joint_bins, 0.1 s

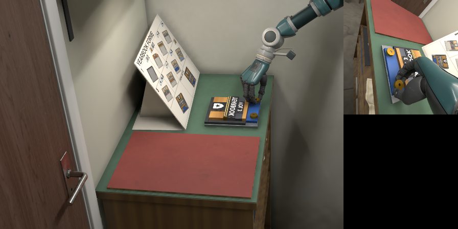R joints 54 100 -86 102 130 -35 -69, 366 -433 39, -1 -1 -100, 74 67 -1, 17, tips 15 29 124, 23 60 125, 6 61 126, -10 40 61, -21 40 55. Torso joints 736. Base. Camera 476 1348 1096, 9 -85 -52, -99 -5 -9

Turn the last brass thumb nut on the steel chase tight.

115 131 136 135 106 144 167 7 128 128 128 128 128 128 128 128 128 128 128 128 128 128 127 128 128 128 128
